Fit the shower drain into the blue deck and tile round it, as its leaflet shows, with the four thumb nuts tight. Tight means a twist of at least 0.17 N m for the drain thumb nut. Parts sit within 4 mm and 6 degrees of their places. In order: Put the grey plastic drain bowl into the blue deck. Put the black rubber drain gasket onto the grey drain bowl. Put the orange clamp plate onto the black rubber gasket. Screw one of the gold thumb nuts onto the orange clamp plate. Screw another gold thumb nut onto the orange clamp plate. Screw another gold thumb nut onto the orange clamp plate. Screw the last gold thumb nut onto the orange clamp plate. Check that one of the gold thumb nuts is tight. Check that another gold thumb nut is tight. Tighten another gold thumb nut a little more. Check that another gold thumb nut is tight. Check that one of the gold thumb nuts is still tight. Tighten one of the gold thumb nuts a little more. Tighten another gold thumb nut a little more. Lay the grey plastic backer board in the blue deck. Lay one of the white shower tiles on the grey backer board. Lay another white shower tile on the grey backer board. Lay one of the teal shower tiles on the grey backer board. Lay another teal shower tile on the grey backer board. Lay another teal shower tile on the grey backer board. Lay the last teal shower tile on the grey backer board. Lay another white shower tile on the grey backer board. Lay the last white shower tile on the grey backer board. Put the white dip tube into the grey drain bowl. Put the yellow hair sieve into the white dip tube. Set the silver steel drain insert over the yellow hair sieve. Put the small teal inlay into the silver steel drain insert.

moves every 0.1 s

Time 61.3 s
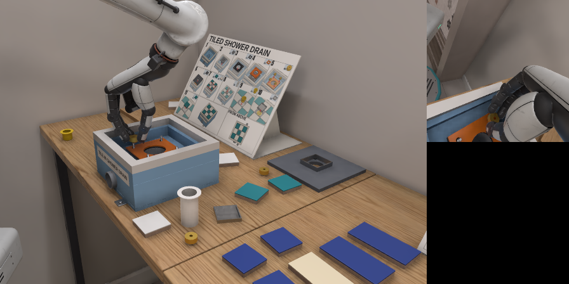C524 R453594472500600502406499534015t521544677i534580678m509581678r486561579l469560572e409493405

R497502500501500499500
R498502500
R499502501
R499501501
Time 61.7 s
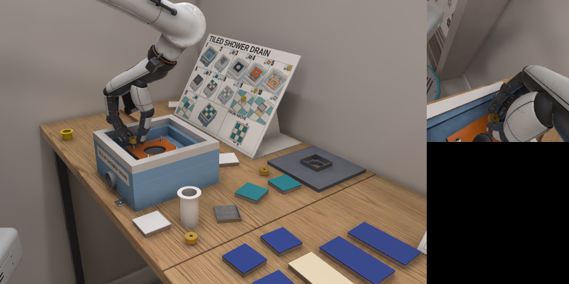C524 R452595472501600502406500534015t521544677i534580678m509581678r486561579l469560572e408493405

R499501500
R499502500
R500503499t502514497i499496499m499491496
R500504499
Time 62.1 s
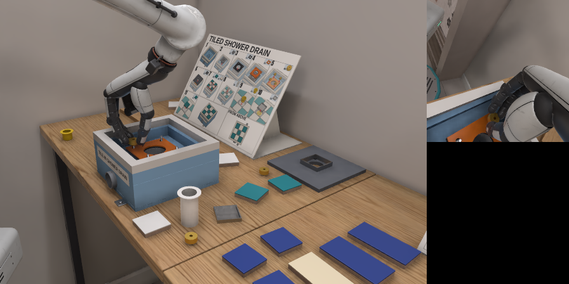C524 R452597472501600502406500534015t522545677i534580678m509581678r486561579l469560572e409493405

R499504499
R499503499
hold
hold
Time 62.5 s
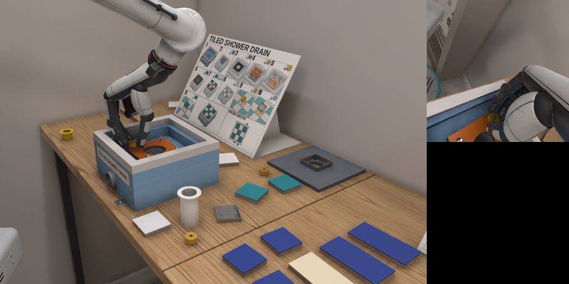C524 R452598472501600502406500534015t522545677i534580678m508581678r486561579l469560572e409494405

R499500500500523500500
R499500500500547500500
R499500500501555500500
R499501500501554499500
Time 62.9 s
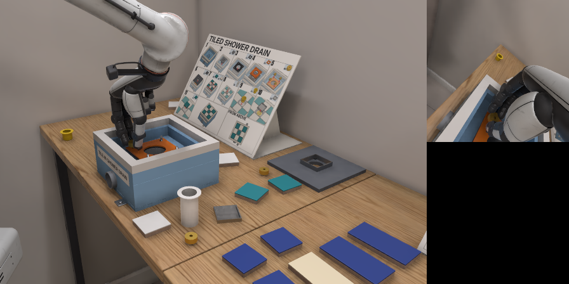C524 R452598472500600501445499583014t521545677i534580678m508580678r486561579l469560572e400489396

R500500500501550498500
R500500500501544498500
R500500500501539498500
R500500500501531498500
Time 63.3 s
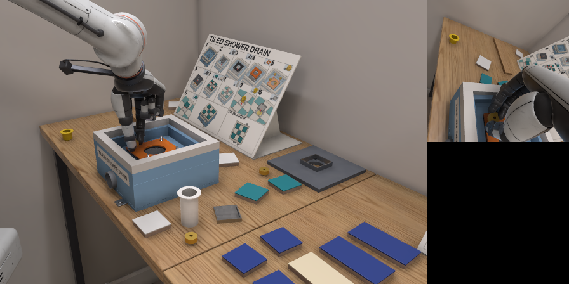C524 R453598472501600500505500600014t522545677i534580678m508580678r486561579l469560572e384485385

R500500500501523498500
R500500500500520499500
R500500500500520499500
R500500500500520499500
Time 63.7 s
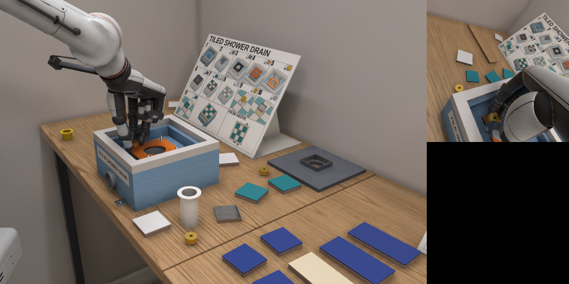C524 R453598472501600499536500593014t522545677i534580678m508580678r486561579l469560572e377485380

R500500499500518499500
R500500500500516499500
R500500500500515499500t500513497i499494498
R500500500500514499500
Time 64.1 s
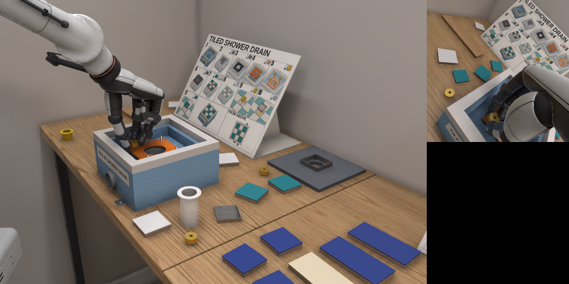C524 R453598472501600499557500582014t521545677i534580678m508580678r486561579l469560572e374485377

R500500500500514500500
R500500500500514500500
R500500500500515500500
R500500500500515500500
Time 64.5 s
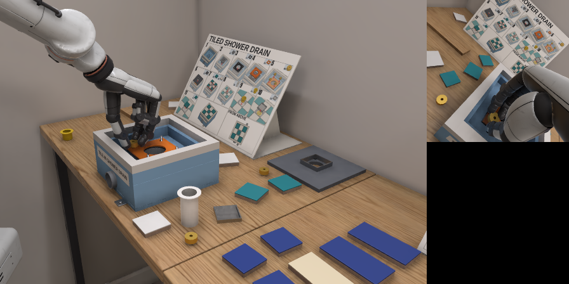C524 R453598472501600499574500568013t520545677i534580678m508580678r486561579l469560572e374486375

R500500500500516500500
R500500500499518500500
R501500500499520500500
R501500500500521499500
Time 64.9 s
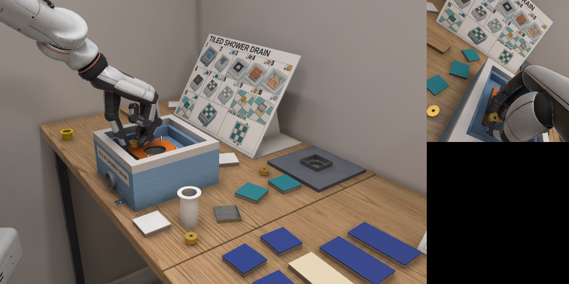C524 R453598472500600498589500545014t520545678i534580678m508580678r486561579l469560572e375485376

R501500500500521499500
R501500499499525500500t503513496
R501500499499535501500
R501500499499545501500
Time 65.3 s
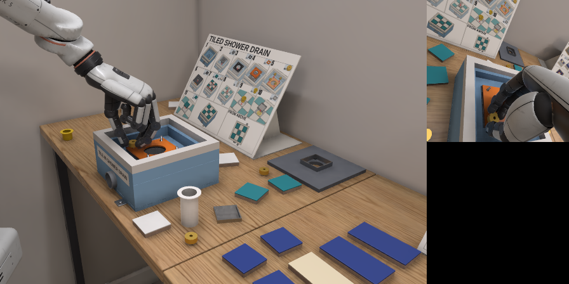C524 R453598472500600499600500501014t521545677i534580678m508579678r486561579l469560572e379485383

R501500499499550500500
R500500499499553501500
R500500499499554501500
R500500499499556502500
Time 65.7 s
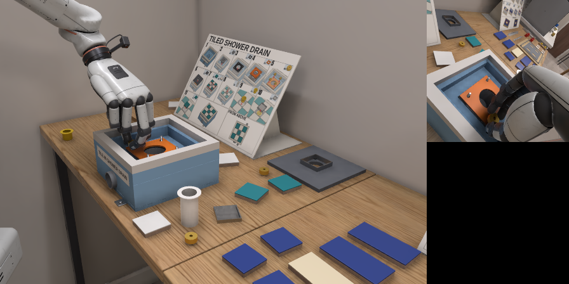C524 R453598471499600499571500429014t521544677i534579678m508579677r486561579l469560572e388488403

R500500499499556502500
R500500499499556502500
R499500499500556502500
R499500499500555502500
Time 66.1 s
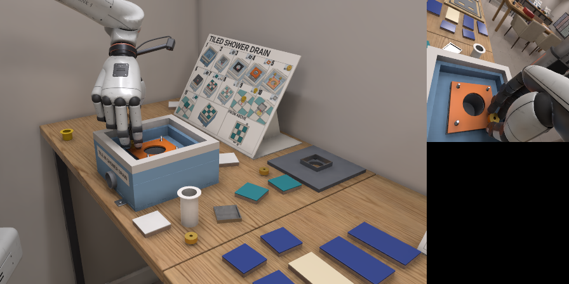C524 R452598471499600500495500400014t520544677i534579678m508579677r486561579l469560572e400496419

R499500499501557502500
R499500499501557502500
R499500499502556502500
R499501499502555501500t504511498i499496499m500494497
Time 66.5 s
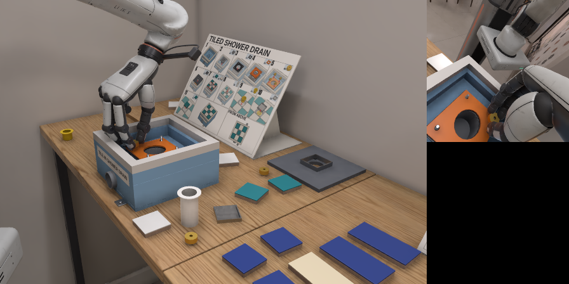C524 R452598472498600500422499437013t520545677i534579678m508580678r486561579l469560572e411501422

R499498499502536500500t501504500i499499500m500498499
R500495499503514500500t500499500i500501500m500501500
Rt500499500
Rt500498499i500502499m500501499
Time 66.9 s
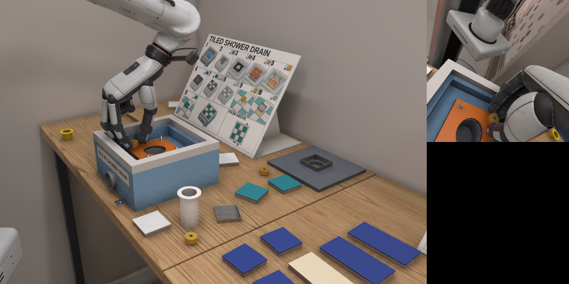C524 R452598472499600501410500456017t519543677i534581678m508582679r486561579l469560572e413500418

Rt500498499i500502499m500501499
Rt500495500i500506500m500505499r500499501l500499501
Rt501497500i500508501m500508500r500498506l501497504
Rt502501500m500508500r500498505l502496506
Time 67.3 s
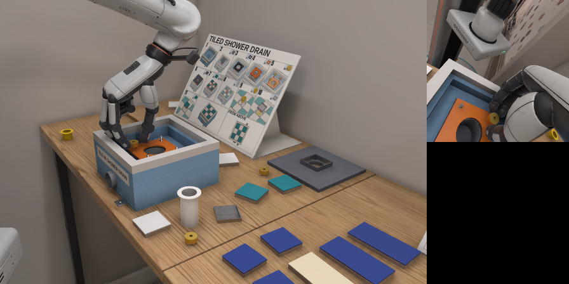C524 R453597472499600502410500456026t520539677i534588678m508586677r486559583l469558575e413500418

Rm501507501r500498509l500499506
R497499499m501507501r500499506l500499504
Rr499500505
R497499499m501508502r500500503l501500502
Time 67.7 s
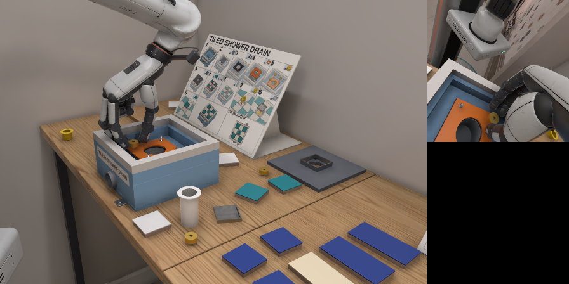C524 R453597472499600502410500456025t521542677i534589678m509587676r486558590l469556580e413500418

Rr500500503l501500502
Rm501509503l501500502
R497498499500489500500r500499502l500500502
R497496499500468500500m500509503l500500502
R497496499500452500500m500510503l500500502
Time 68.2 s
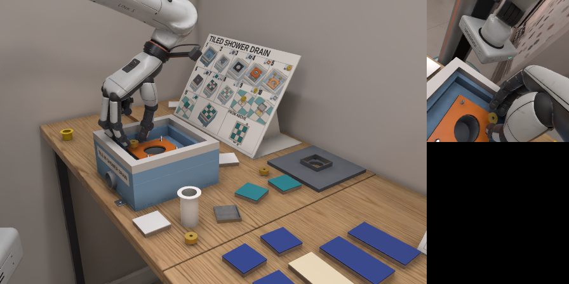C524 R453596472498600503422500438025t521542677i534589678m509588677r486557593l469556583e412500420

R498499499499446499500
R498501499499443498500m501511504
R498503499499443498500
R499502499499443498500
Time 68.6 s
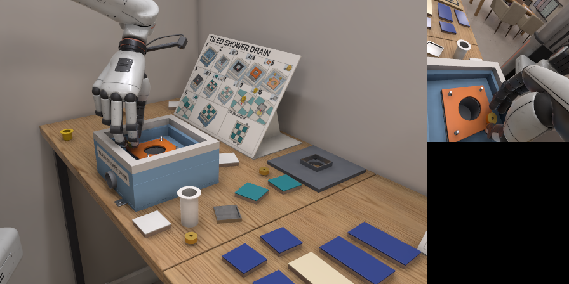C524 R452596472497600501493501400030t521542677i534590678m509597680r486557594l469556584e402497420

R499499500499444498500m500499500
R499498501499443498500m500494498
R498498500500443499500m499493498
R498499499500445499500m499494498
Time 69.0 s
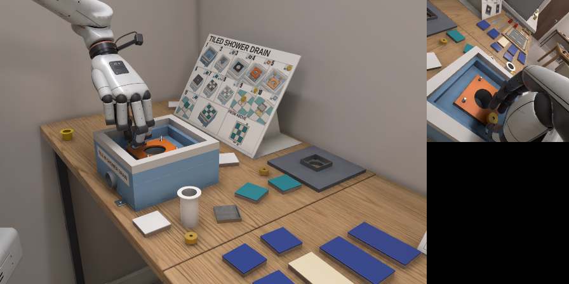C524 R453596472497600499570501428028t521542677i534590678m509593679r486557594l469556584e390489406

R498499499501446499500
R498499500501447499500m500499499
R498498499501449499500
R498499499502451499500
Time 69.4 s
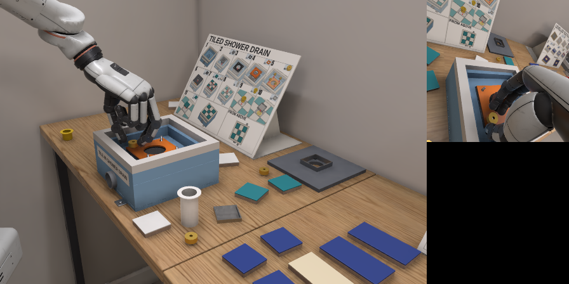C524 R452596472499600497600501499027t521542677i534590678m509590678r486557594l469556584e380485385

R499499499502462499500
R499498499502474499500
R499498499502480500500
R500499499501481500500
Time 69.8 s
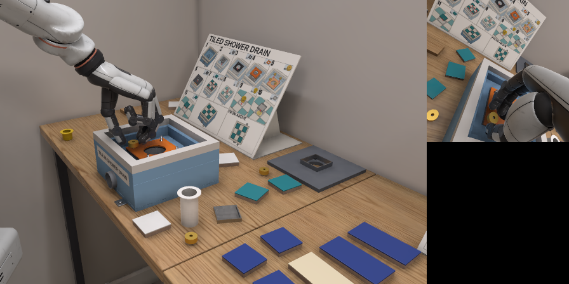C524 R452596472499600498590501544027t521542677i534590678m509590678r486557594l469556584e375485375

R500499499501481499500
R500500499501481500500
R500499499501483500500
R501499499501485500500
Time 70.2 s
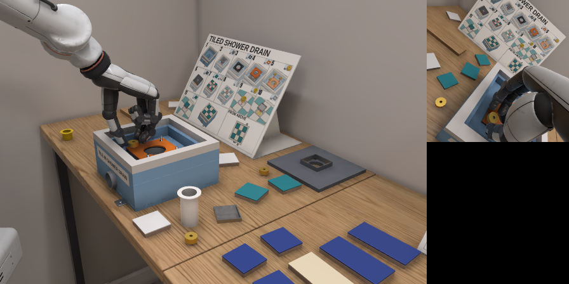C524 R452596472500600499574501567027t521542677i534590678m509590678r486557594l469556584e373486374

R501500499501485500500
R501500500500485500500
R500499500500485500500
R500499500501485501500
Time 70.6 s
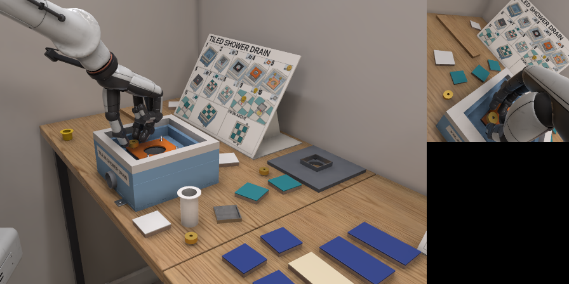C524 R452596472501600498557501582027t521542677i534590678m509590678r486557594l469556584e373486375

R500500499501485501500
R500500499500483501500
R500500500500480501500
R500499500501479500500
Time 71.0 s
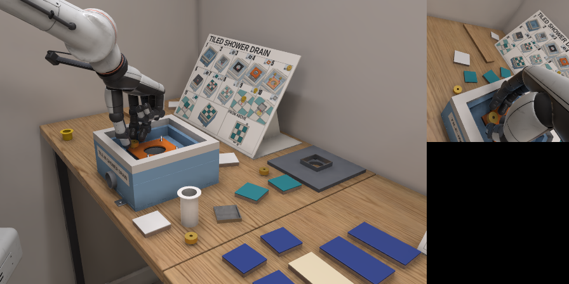C524 R452596472501600499533501594027t521542677i534590678m509590678r486557594l469556584e375485379

R500500500501479501500
R500500500500479501500
R500501499499473501500
R500500499500465501500
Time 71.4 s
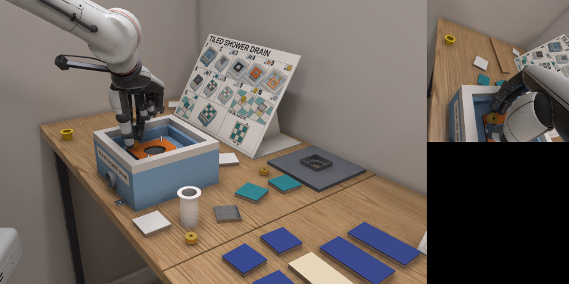C524 R452596472501600500497500600027t521542677i534590678m509590678r486557594l469556584e382485384

R501500499500461501500
R500501499499456501500
R500501500498451502500
R501503500498447502500
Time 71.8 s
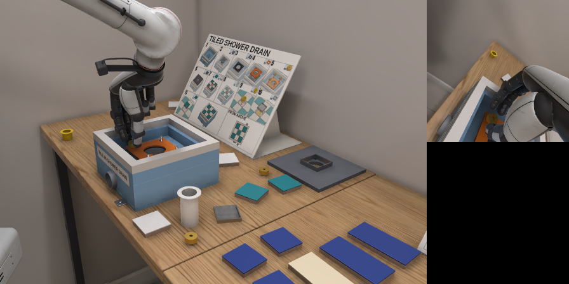C524 R452595472502600501436500577026t521542677i534590678m509588677r486557594l469556584e399488395

R501506499498447502500t500502500i500497500m500501501
R500507499497463502500t500505500i500494500m500498501
R499506500497484501500i500494500
Rt500505500i500495500m500496501
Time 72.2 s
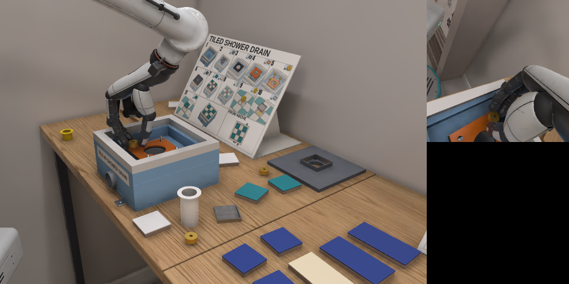C524 R453598472500600501406500534018t521546677i534585679m509586677r486557594l469556584e410494406

Rt500505500i500498499m500501500
Rt500503499i499497499m500500499
Rt501506498i499496499m500498499r500500497l501500498
R499500499500502500500t501510496i499494498m500495498r500500496l501501496
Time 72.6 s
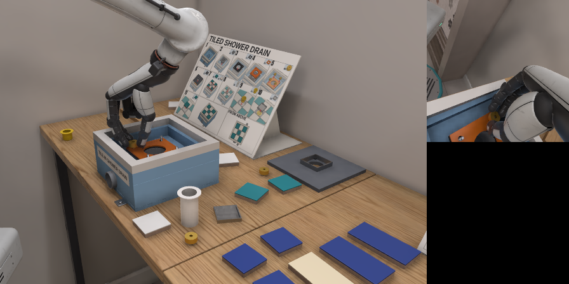C524 R453598472500600500406500534016t521547677i534583678m508585677r486557593l469556584e410494406

R499500499500519500500i499494498r500500496
R498500499500541500500t501511497i499494498m500495498r500500496l501501496
R498500500500553500500t502510498r500500496l501501497
R498501500499557499500t504510498r500500496l500501497
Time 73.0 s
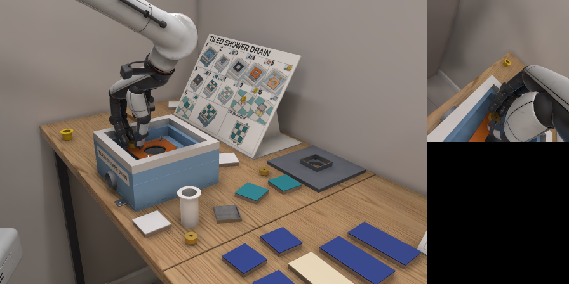C524 R453598472498600500433498574014t520548676i534582678m509584678r486557588l470557579e402490398

R498501500499553498500r500501496l500501497
R498500499500546498500
R498500499501541498500r499501496l500501497
R499500499500533498500
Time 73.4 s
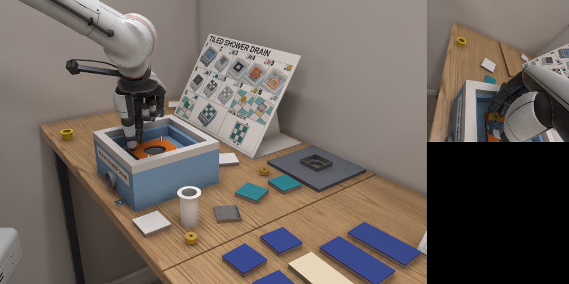C524 R452598472498600500498500600014t521548676i534582678m509585677r486558583l470558575e385485386

R499500499500526498500m500495498r499501497l500501497
R499500500500522498500
R499500499500521498500t502510497r500502498
R499500499500520498500
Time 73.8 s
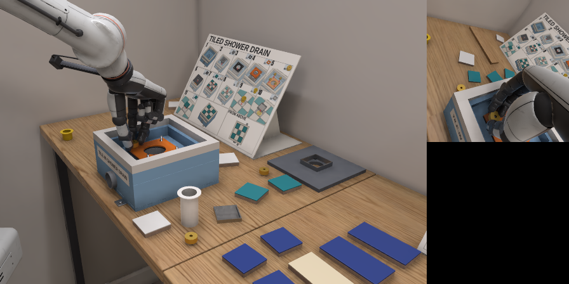C524 R452598472498600500534501594014t522549676i534583678m509585677r486559580l469559573e377485380

R499500500500518499500
R499500500500516499500m500494498r500502499
R499500500500514499500
R499500500500514499500
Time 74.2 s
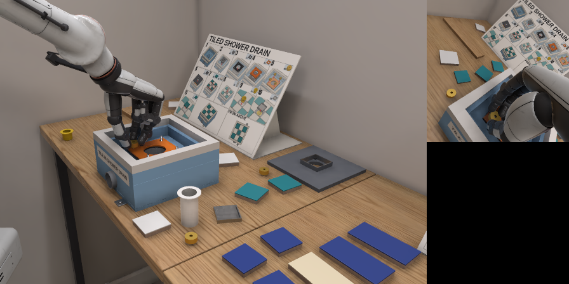C524 R452598472499600500557500582014t522549676i534583678m509585677r486561579l469560572e373486376

R499500500499514499500
R499500500499514500500
R499500500500514500500
R499500500500515500500
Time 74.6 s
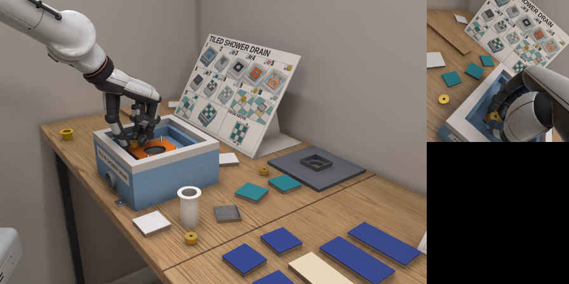C524 R452598472499600501573500568014t521549676i534583678m509585678r486561579l469559572e373486375

R499500500499516500500
R499500500499518499500
R499500500499518499500
R499500500499518500500
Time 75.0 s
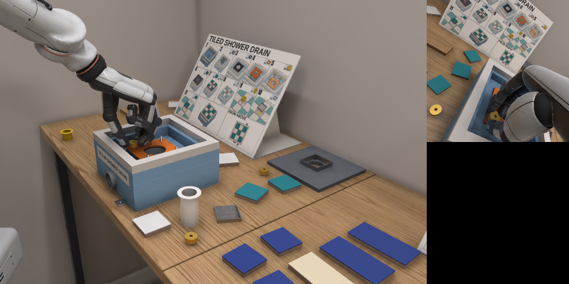C524 R452598472499600501588500547014t522549676i534583678m509585678r486561579l469559572e374486375

R500500500499518500500
R500500500499523500500
R500500500499534500500
R500500501499543500500
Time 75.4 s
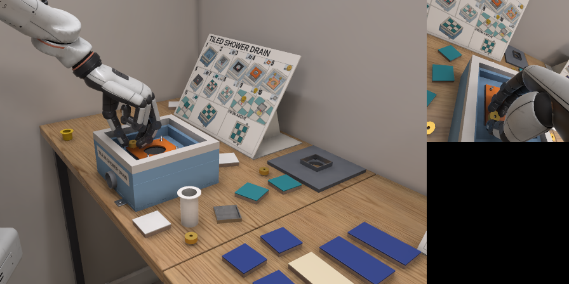C524 R452598472499600501599501511014t522549676i535583678m509585678r486561579l469559572e379485381

R500500501499549500500
R500500501499552501500
R501500500499553501500
R501500500499555501500
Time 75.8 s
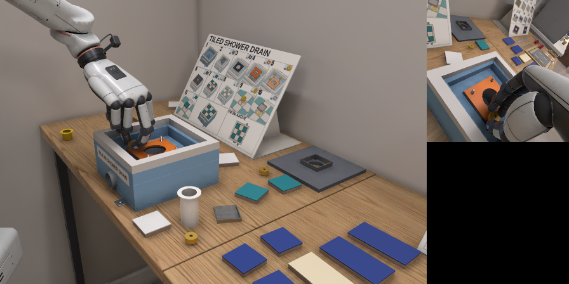C524 R452598472500600501578501438014t522548676i534582678m509584677r486561579l469559572e387488402

R501500500499555501500
R501500499499556502500
R501500499499556502500
R500500499500555502500
